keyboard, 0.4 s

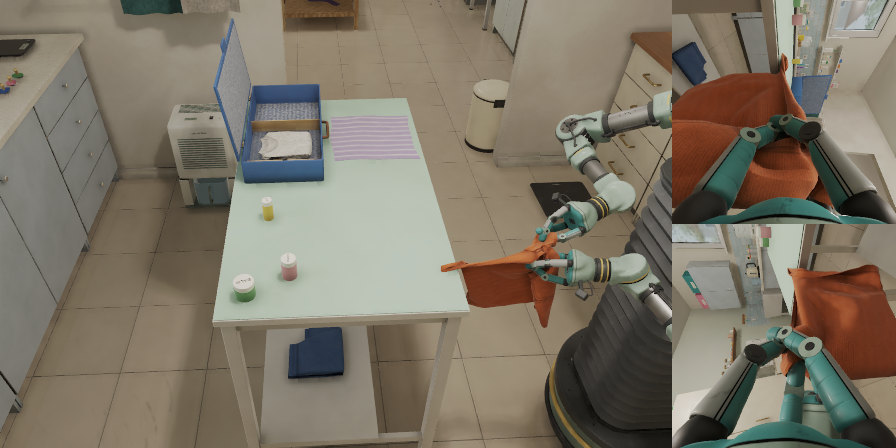R 523 935 1013, -90 22 -38, 38 84 -40, 14, tips 0 8 142, 2 -15 143, 19 10 138. L 488 986 959, -97 12 23, -21 -86 -46, 14, tips 0 -12 141, -16 -9 139, -9 13 145. Base. Camera 1855, 0 66 75, 100 1 0

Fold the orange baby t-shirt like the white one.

R> d5 z40 L> d3 z37
